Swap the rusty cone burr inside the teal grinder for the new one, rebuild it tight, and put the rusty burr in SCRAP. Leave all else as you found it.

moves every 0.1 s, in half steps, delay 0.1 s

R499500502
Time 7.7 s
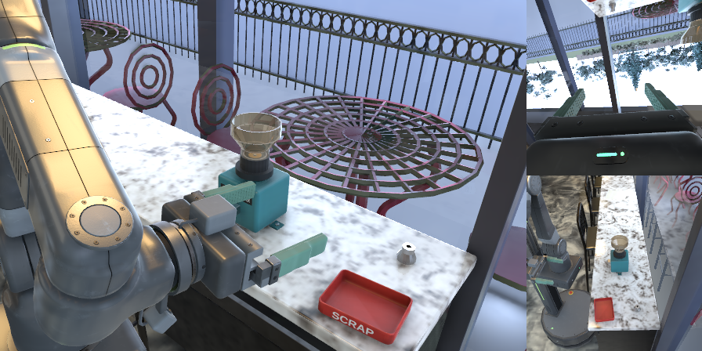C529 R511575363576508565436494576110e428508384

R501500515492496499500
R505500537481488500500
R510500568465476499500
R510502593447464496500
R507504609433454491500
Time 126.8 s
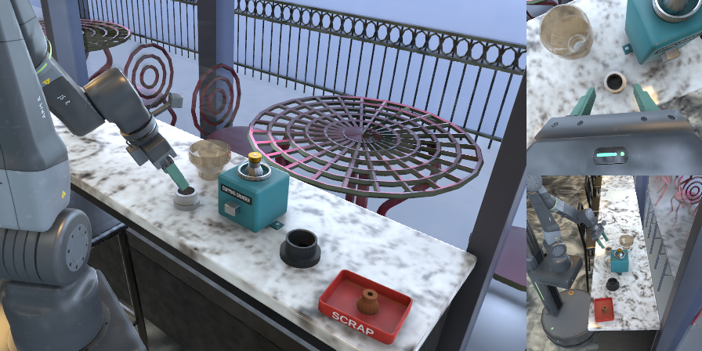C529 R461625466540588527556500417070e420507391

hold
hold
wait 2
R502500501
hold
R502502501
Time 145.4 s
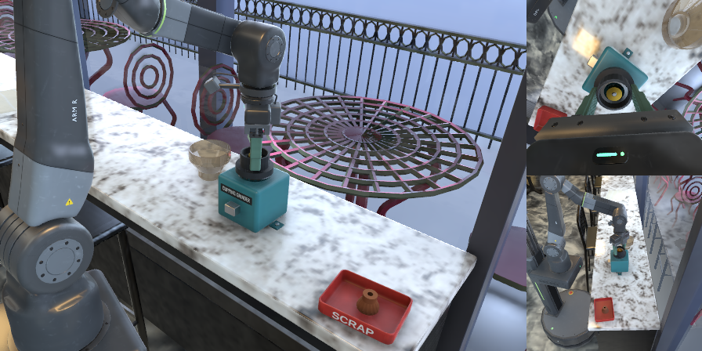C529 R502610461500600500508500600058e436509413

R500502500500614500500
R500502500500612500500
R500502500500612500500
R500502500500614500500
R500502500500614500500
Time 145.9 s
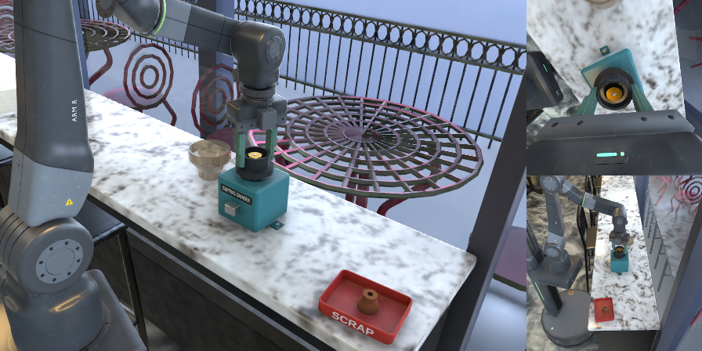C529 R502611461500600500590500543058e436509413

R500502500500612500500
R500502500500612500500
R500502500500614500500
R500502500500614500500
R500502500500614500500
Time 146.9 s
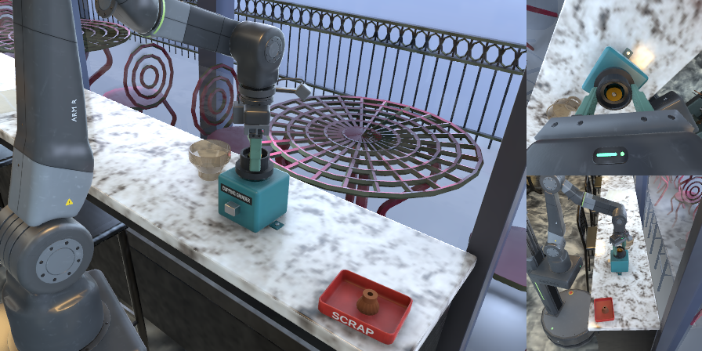C529 R502611461500600500492500400058e436509412

R500502500500612500500
R500502500500606500500
R500500500500568500500
hold
hold
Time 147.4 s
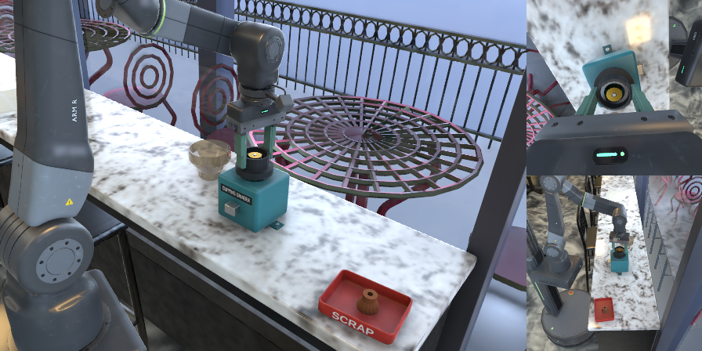C529 R502611461500600500422500438058e436509413

hold
R501502498500500500511
hold
hold
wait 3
R498498499500474500500
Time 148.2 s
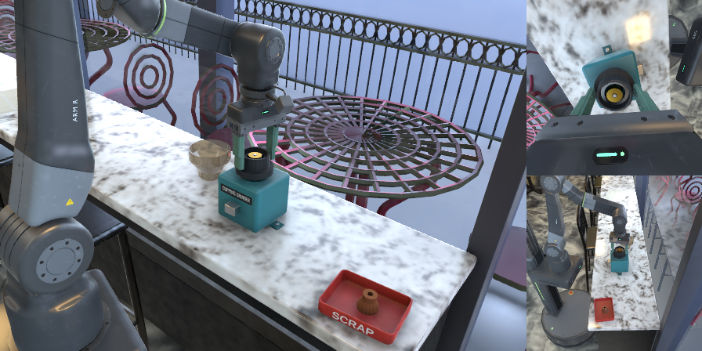C529 R502611461500600500422500438069e436510413

R498498499500430500500
R498498499500400500500
R498498499500390500500
R498498499500386500500
R501498498500386500500
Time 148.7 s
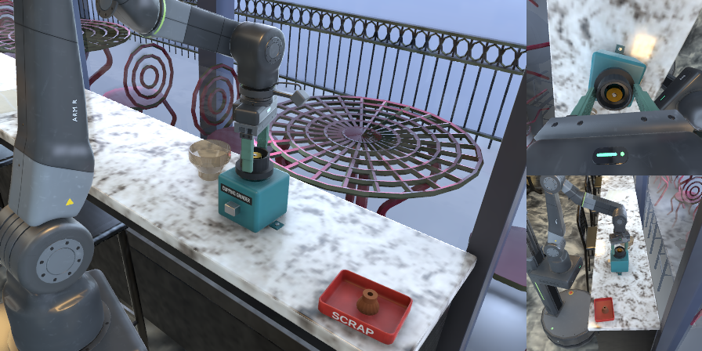C529 R502611461500600500474500403069e436509413

R501500498500388500500
R499500497500388500500
R498498499500386500500
R498498499500386500500
R498500499500388500500
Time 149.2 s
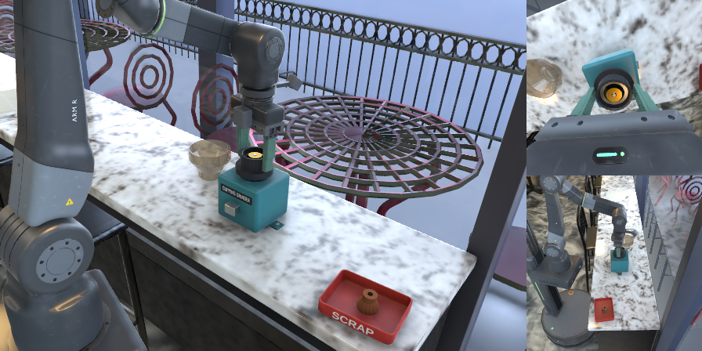C529 R502611461500600500571500429069e436509412

R499500497500388500500
R501498498500386500500
R501498498500386500500
R498498499500388500500
R498498499500388500500
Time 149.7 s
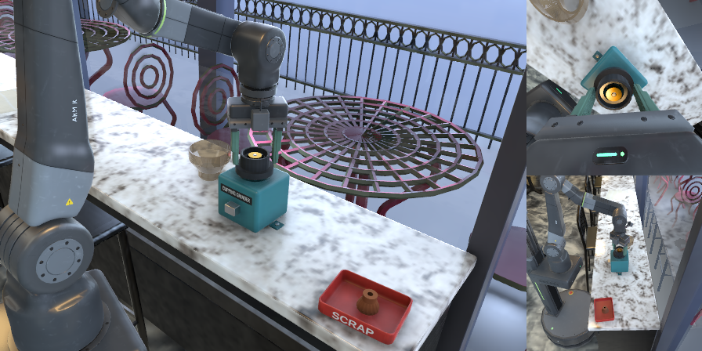C529 R502611461500600500597500526069e436509413

R498498499500386500500
R499500497500386500500
R499500497501412498500
R500500500501456498500
hold
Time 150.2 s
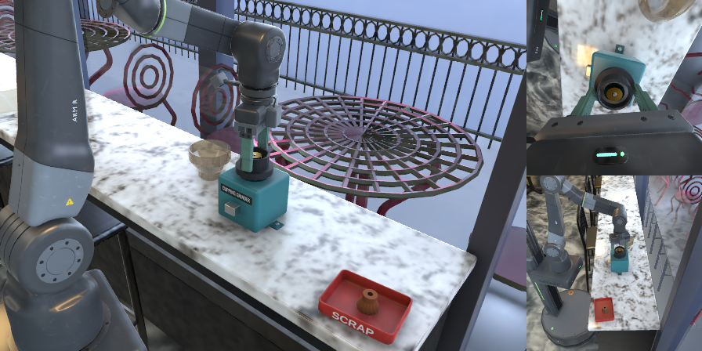C529 R502611461500600500532500595069e436509412

hold
R499498497500502500460
R499498497500502500460
R499500497500500500460
R498500499500500500460
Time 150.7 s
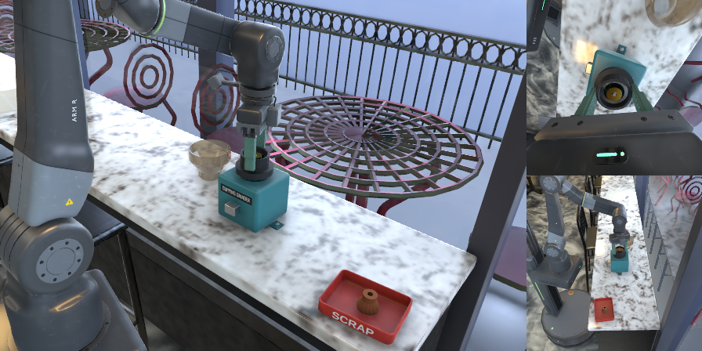C529 R502611461500600500528500596059e436509412

R498500499500500500490
R498500499500500500490
R498500499500524500490
R498500499500570500500
R498500499500602500500
R498500499500612500500
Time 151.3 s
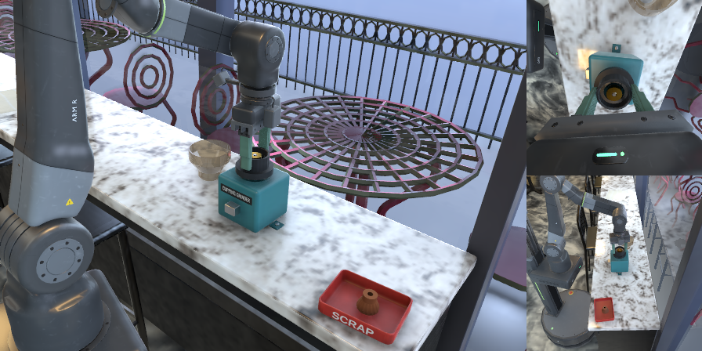C529 R502611461500600500558500582059e436509412

R498500499500612500500
R498500499500612500500
R498500499500614500500
R498500499500614500500
R500500500500612500500
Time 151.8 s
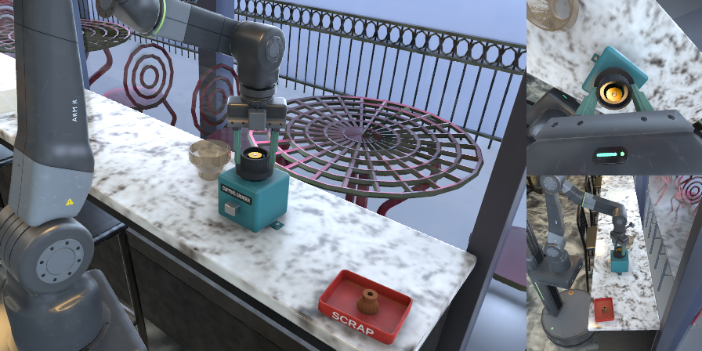C529 R502611461500600500600500491059e436509413

R500500500500612500500
R500500500500614500500
R500500500500614500500
R500500500500612500500
R500500500500612500500
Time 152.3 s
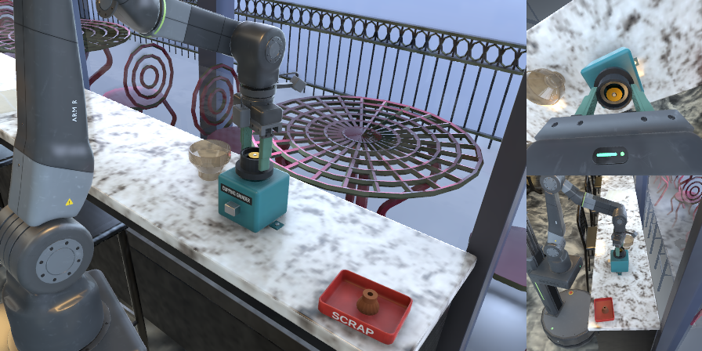C529 R502611461500600500543500410059e436509413

R500500500500614500500
R501500498500614500500
R501500498500612500500
R501500498500612500500
R501500498500614500500
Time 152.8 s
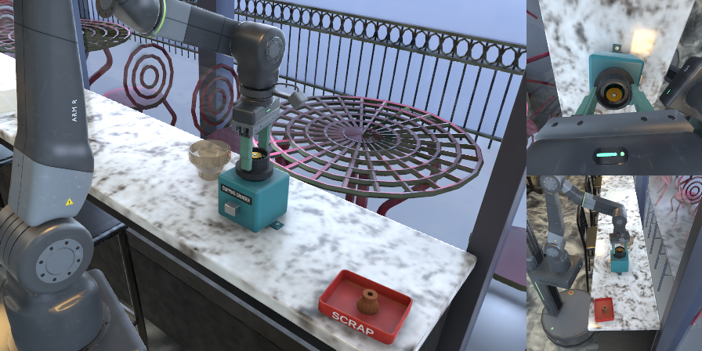C529 R502611461500600500444500417059e436509413

R499500497500614500500
R499500497500614500500
R499500497500612500500
R499500497500588500500
R499500497500544500500
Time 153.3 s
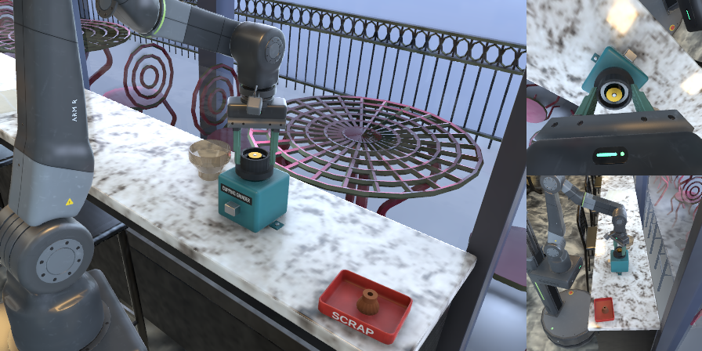C529 R502611461500600500400500505059e436509412

hold
hold
R499500497500500500510
hold
hold
hold
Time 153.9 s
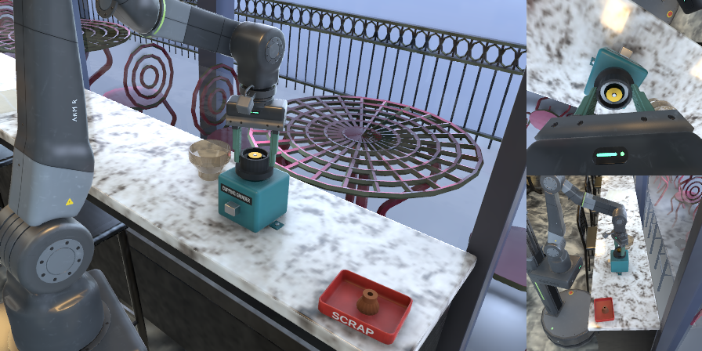C529 R502611461500600500401500516069e436509412

R500498500500492500500
R500498500500454500500
R500500500500412500500
R498500499500392500500
R498500499500388500500
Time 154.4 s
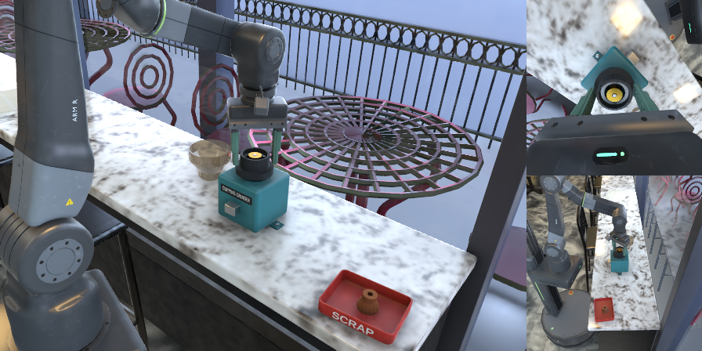C529 R502611461500600500404500474069e436509413

R499498497500386500500
R501498498500386500500
R500498500500386500500
R498500499500388500500
R498500499500388500500
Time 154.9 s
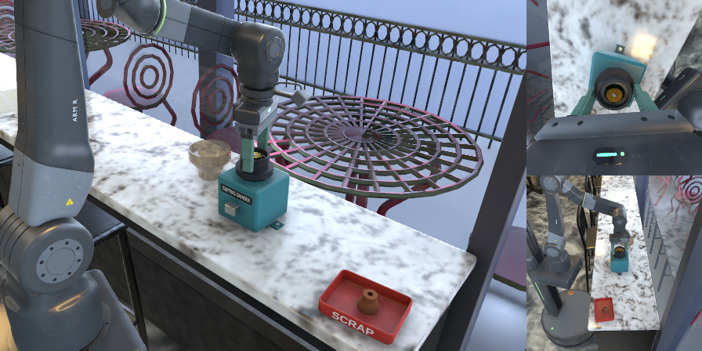C529 R502611461500600500475500403069e436509413

R499500497500386500500
R499498497500386500500
R498498499500388500500
R500498500500388500500
R500500500500386500500
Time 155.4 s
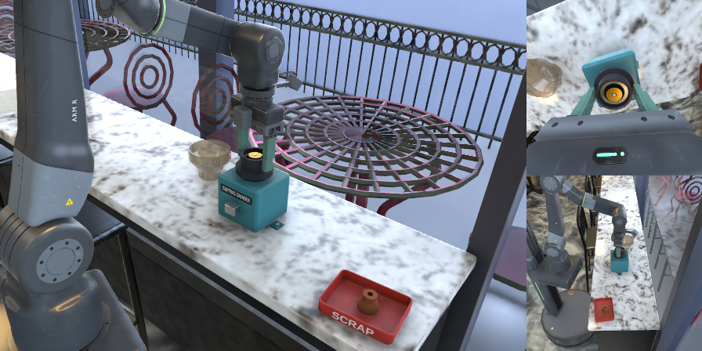C529 R502611461500600500571500429069e436509412

R499500497500386500500
R499500497500388500500
R498498499500388500500
R500500500500394500500
R500500500500434500500
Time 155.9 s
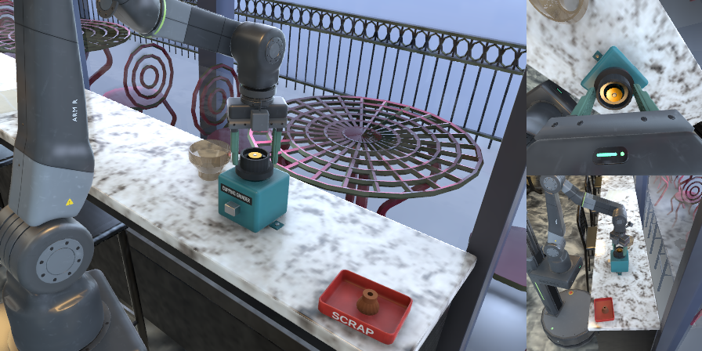C529 R502611461500600500597500525069e436509413

R499500497500476500500
R499498497
R499498497500500500460
R500498500500500500460
R498500499500500500460
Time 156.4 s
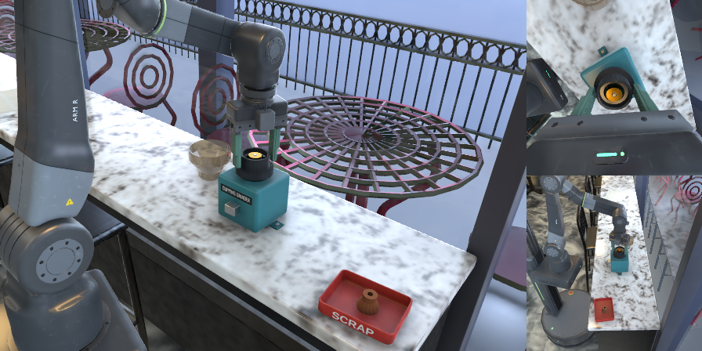C529 R502611461500600500590500544069e436509413

R498500499500500500460
R498500499500508500490
R498500499501542498490
R498500499500580500490
R500500500500598500500
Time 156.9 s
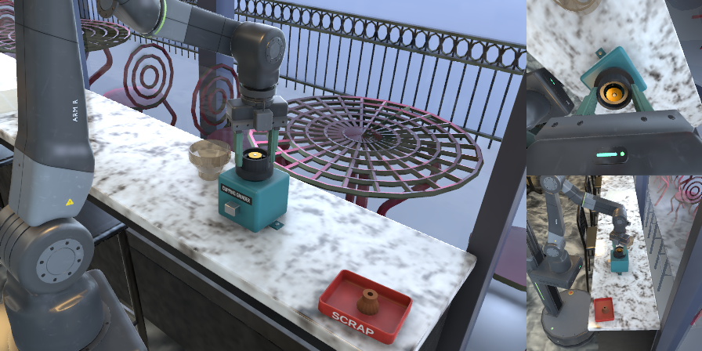C529 R502611461500600500597501525058e436509413

R500500500500602500500
R500500500500602500500
R500500500500602500500
R500500500500602500500
R500500500500604500500
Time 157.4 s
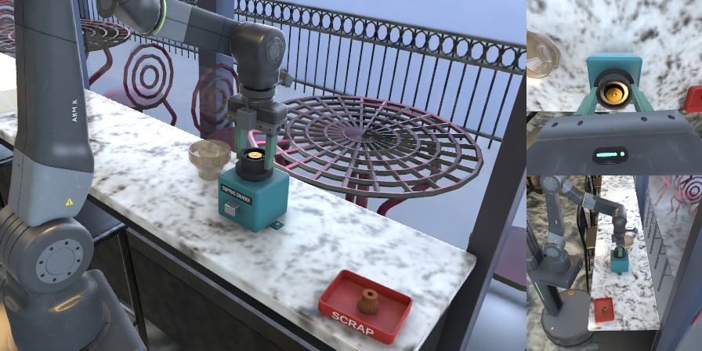C529 R502611461500600500577501436058e436509413

R500500500500604500500
R500500500500602500500
R500500500500602500500
R501500498500602500500
R501500498500602500500
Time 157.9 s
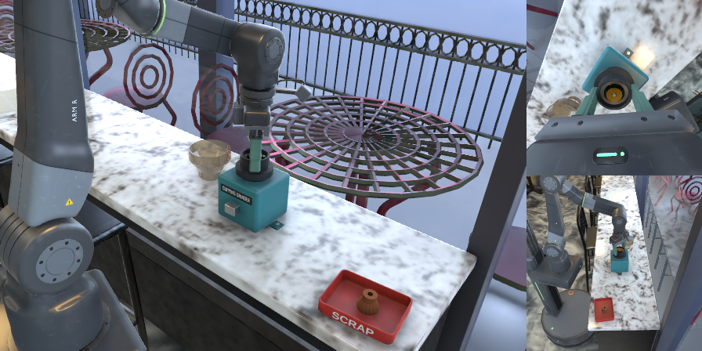C529 R502611461500600501493500400058e436509413

R501500498500602500500
R501500498500602500500
R501500498500602500500
R501500498500602500500
R499500497500600500500
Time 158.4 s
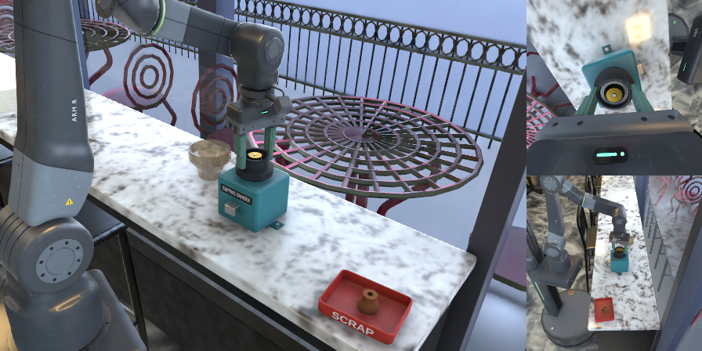C529 R502611461500600500415500447058e436509413

R499500497500588500500
R499500497500576500500
R499500497500566500500
R500500500500556500500
R499500497500534500500
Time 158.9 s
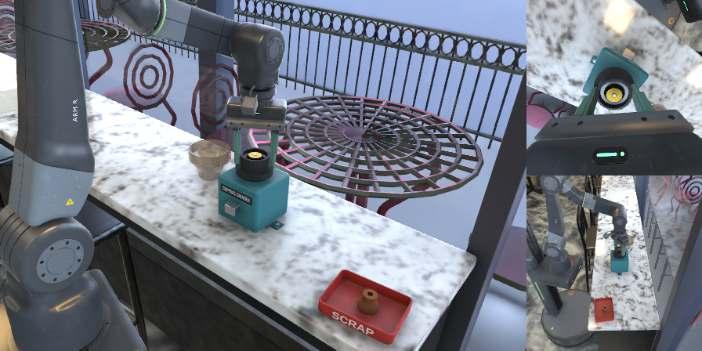C529 R502611461500600500401500512060e436509413

hold
hold
R501500498500506500522
hold
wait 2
R498498499
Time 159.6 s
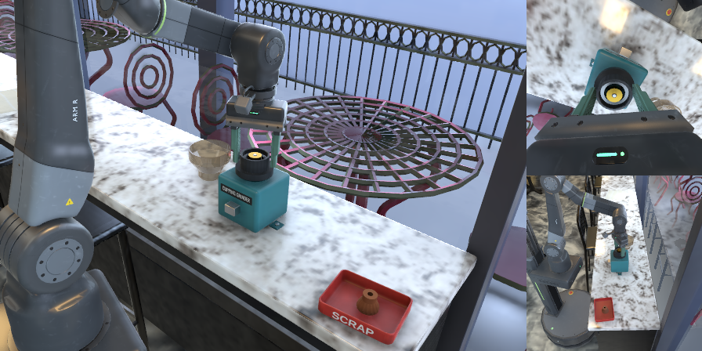C529 R502611461500600500402500521077e436510413

hold
hold
hold
R498480499
R498462499500500500530
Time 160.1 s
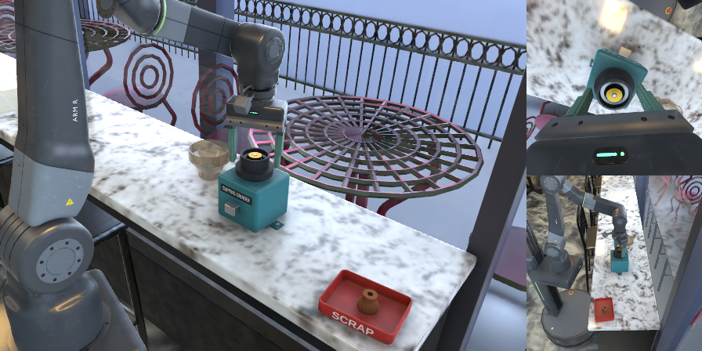C529 R502611461500600500402500522080e436510413

R497456501503494499500
R494460504503484497500
R485476514504464495500
R473494525507442492500
R466506535509422486500
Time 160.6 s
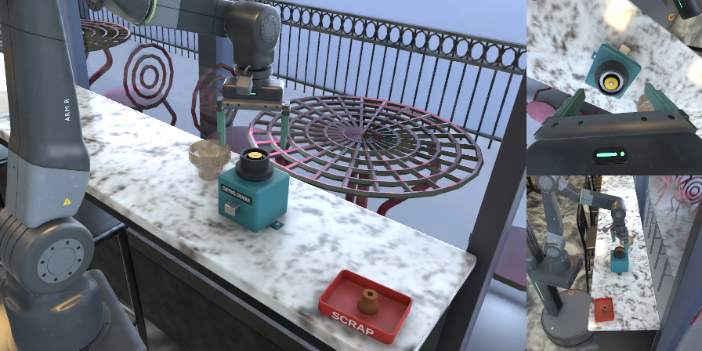C529 R500602464503600502400502503110e432508409

R460510540508410482500
R459512542506408481500
R461512542505408478500
R461514542504408476500
R459514542500408473500
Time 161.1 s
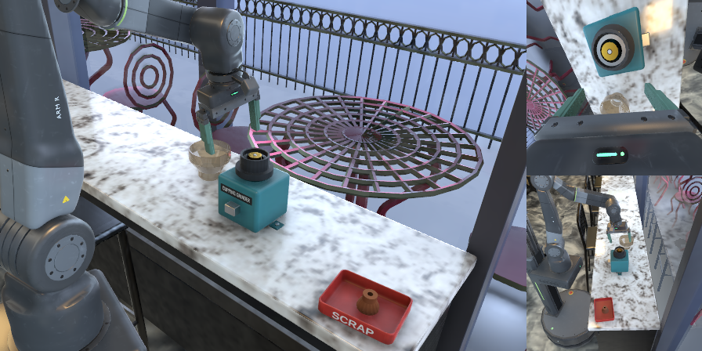C529 R490605475513598515432520430110e426508405

R460516540499408470500
R461516542498408468500
R464516541494410467500
R464518541493412464500
R464518541491416462500
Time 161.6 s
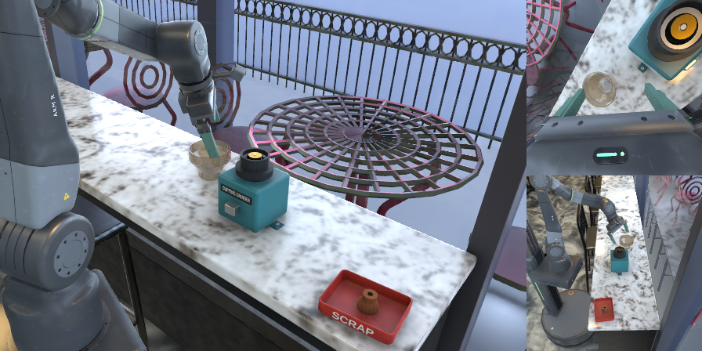C529 R479610486523593528515525404110e423507403

R466518540489420461500
R473518533490432465500
R479518527492446472500
R489514520493464481500
R498512512497480491500
